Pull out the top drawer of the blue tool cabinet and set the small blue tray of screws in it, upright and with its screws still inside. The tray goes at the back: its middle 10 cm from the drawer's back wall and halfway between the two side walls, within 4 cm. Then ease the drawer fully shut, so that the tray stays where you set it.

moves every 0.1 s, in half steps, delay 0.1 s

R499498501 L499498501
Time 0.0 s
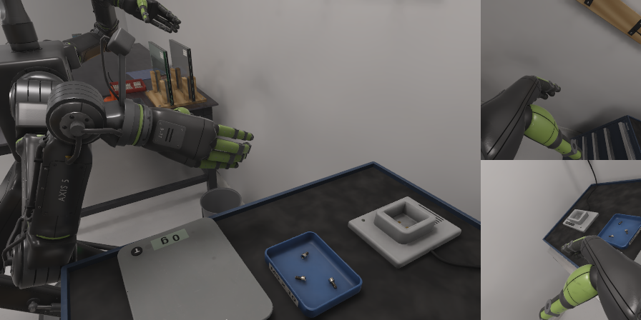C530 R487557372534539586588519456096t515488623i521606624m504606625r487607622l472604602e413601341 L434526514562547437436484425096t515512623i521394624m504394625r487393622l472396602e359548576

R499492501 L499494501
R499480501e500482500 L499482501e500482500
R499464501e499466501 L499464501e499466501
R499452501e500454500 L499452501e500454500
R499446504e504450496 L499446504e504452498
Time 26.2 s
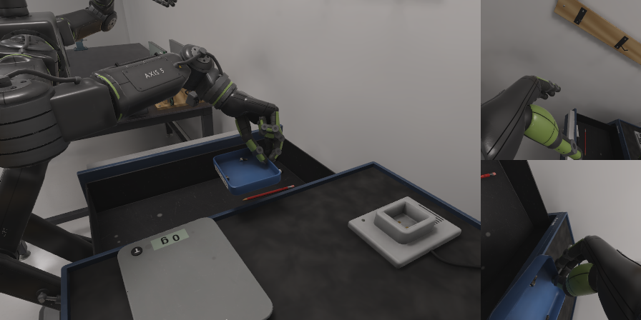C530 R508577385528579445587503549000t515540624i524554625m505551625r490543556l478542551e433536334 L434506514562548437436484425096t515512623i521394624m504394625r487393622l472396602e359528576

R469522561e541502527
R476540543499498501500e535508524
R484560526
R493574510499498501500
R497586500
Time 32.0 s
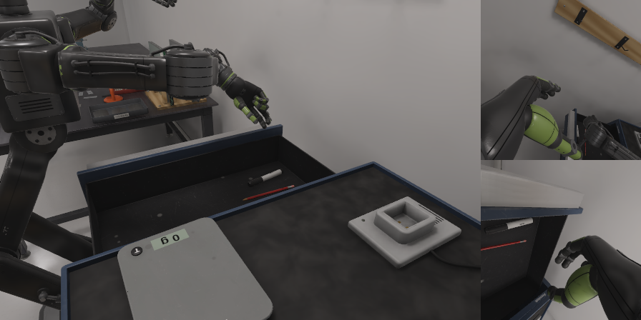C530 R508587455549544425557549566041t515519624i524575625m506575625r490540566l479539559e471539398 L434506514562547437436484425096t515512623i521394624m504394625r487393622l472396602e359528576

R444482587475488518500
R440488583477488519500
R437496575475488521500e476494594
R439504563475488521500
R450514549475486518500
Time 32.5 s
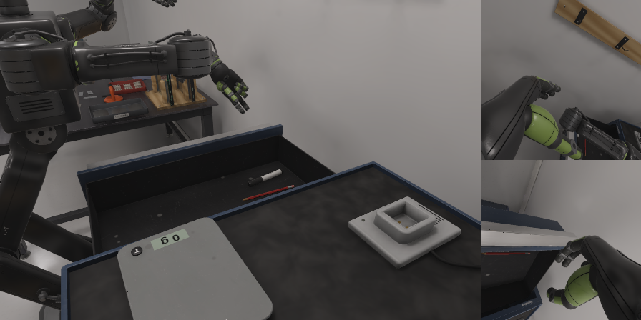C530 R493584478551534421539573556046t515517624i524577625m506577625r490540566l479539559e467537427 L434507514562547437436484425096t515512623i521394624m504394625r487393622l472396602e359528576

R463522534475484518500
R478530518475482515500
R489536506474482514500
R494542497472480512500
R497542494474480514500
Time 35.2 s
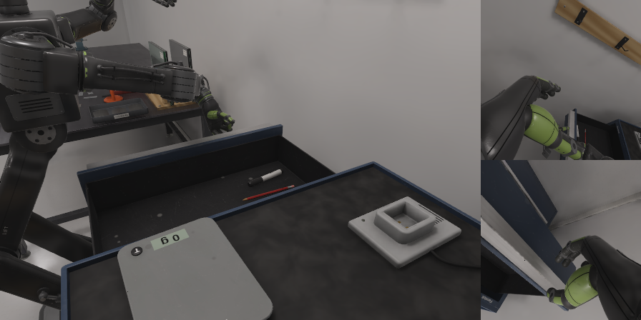C530 R487609483577507437494600504045t515517624i524577625m506577625r490540566l479539559e455558444 L434506514562547437436484425096t515512623i521394624m504394625r487393622l472396602e359528576

R523496469t501508499i500496500m500496499r500500499l500500499
R523498469t500502500i500496500m500496500r500500501l500499500
R519498477t500503500i500495500m500496500r500499500
R512498484t499502501i500495500m500496501r500500501l500500501
Ri500495500m500496500
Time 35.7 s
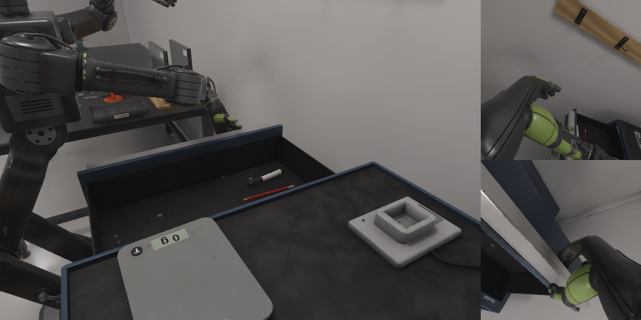C530 R493609476577507437494600504032t515524624i524571625m506571625r490540566l479539559e459558438 L434506514562547437436484425096t515512623i521394624m504394625r487393622l472396602e359528576

Rt500503500i500495500m500495500
Rt500505500i500495500m500495500r500500499
Rt500505500i500495500m500495500
Rt500505500i500495500m500495500
R500498494t500505500i500495500m500495500
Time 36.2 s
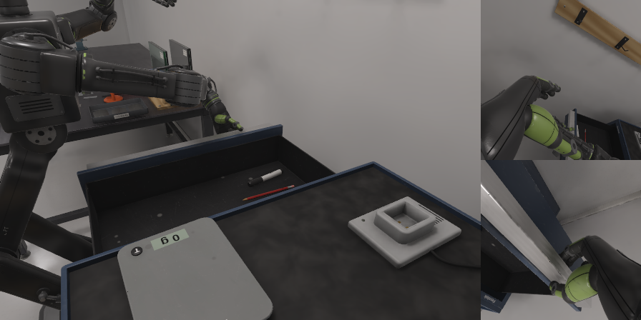C530 R494609476577507437494600504020t515529625i524563625m506564625r490540566l478539560e460558437 L434506514562547437436484425096t515512623i521394624m504394625r487393622l472396602e359528576

R504498490t500505500i500495500m500495500
R508498483t500500499i500498500m500495500
R514498467t501512496i499495498m500496498r500500499l501500499
R525498449t503523491i498490496m499492495r500500497l501500497
R535498429t504531487i498486494m499490493
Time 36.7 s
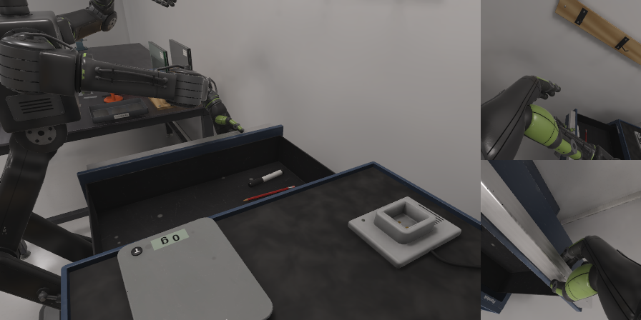C530 R495609473577508437494600505011t515532624i523559625m506556625r490540566l479539560e461558434 L434506515562547437436484425096t515512623i521394624m504394625r487393622l472396602e359528576

R542498416499500499500m499492495r500500497l501500497
R548500406m500495498r500500497l501500497 L500498494
R548500403
R550500402t504529487r500500497l500500498e518482416
R548500400i498490497m500495498r500500497l500500498e514480417 L500498497
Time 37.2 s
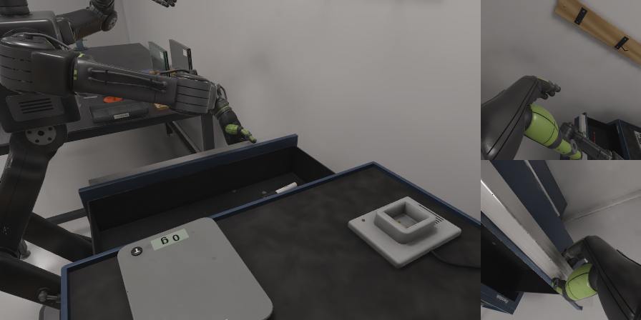C530 R505609454578506437496600504004t514535623i523555623m506552622r490540561l479539555e468556415 L434506514562547437436484425096t515512623i521394624m504394625r487393622l472396602e359528576

R550500399
R550500399r500501498l500501498
R548500400
R548500400
R548498400r499501499l500501499
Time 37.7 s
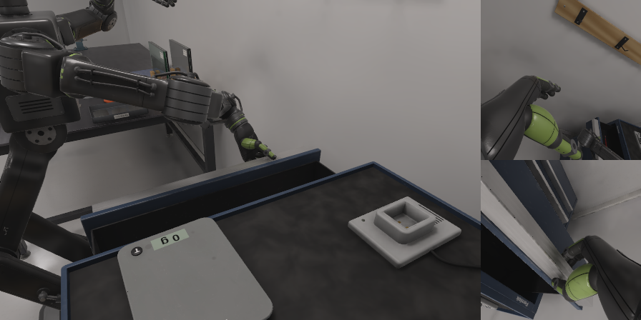C530 R518609429578506437496600504004t514535623i523555623m506552622r491540558l479540552e469552394 L434506514562547437436484425096t515512623i521394624m504394625r487393622l472396602e359528576

R548498400
R543500409e489482444
R539498419m499495497r500502499l500501499
R531498431
R526498442
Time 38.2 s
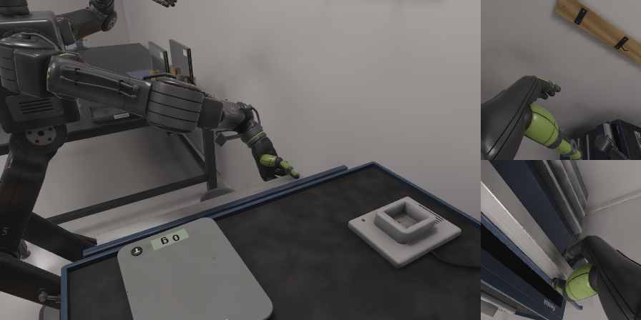C530 R531609405578506437496600504004t514535623i523555624m506552622r490542556l478542551e466548377 L434506514562547437436484425096t515512623i521394624m504394625r487393622l472396602e359528576

R519498455
R513498465
R509498473
R508498477
R506498481
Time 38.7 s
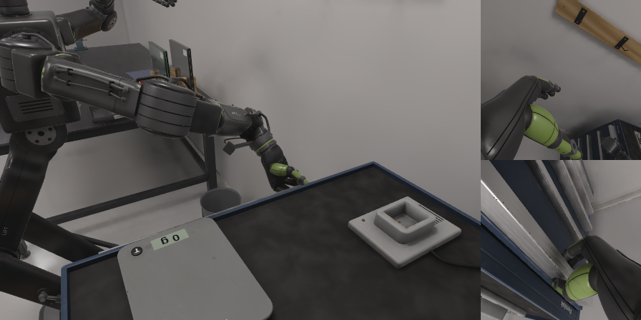C530 R535609397578505437496600503004t514535623i523555624m506552621r490543556l478542551e465547373 L434506514562547437436484425096t515512623i521394624m504394625r487393622l472396602e359528576

R501498490503500503500
R496498499
Rt504522491i498492497m500496498
Rt501508498i499497500m500499500
Rt500499500i500501500m500501500
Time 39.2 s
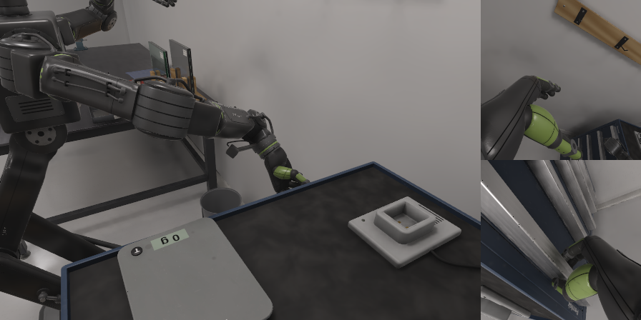C530 R537609394577506437496600504004t514535623i523556624m506552622r490543556l478542551e464547372 L434506514562547437436484425096t515512623i521394624m504394625r487393622l472396602e359528576

Rt500497500i501503500m500503500
Rt500496500i501505500m500505500
Rt501485500i501518501m500519502r500500503l500498504
Rt501485500m500518503r500499504l500499503
Rt501490500i500511500m500514502r500498507l501498506
